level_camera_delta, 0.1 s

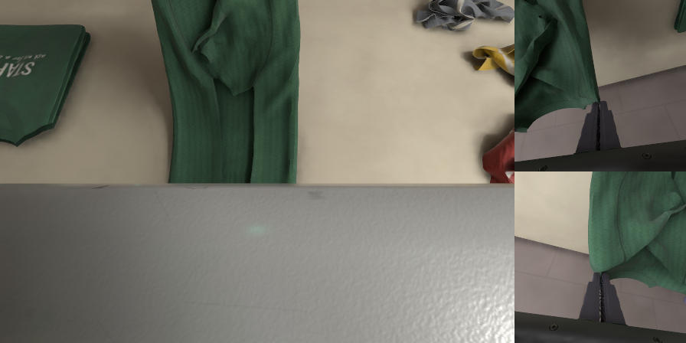R 22 172 492, -13 69 71, -98 0 -18, 3. L -176 172 493, 12 70 70, -99 0 17, 2. Base. Head 0 66. Camera 1300, 0 91 40, 100 0 0

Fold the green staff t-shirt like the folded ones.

R500498498500500500502 L500498498501500500502 B453500501 E500500
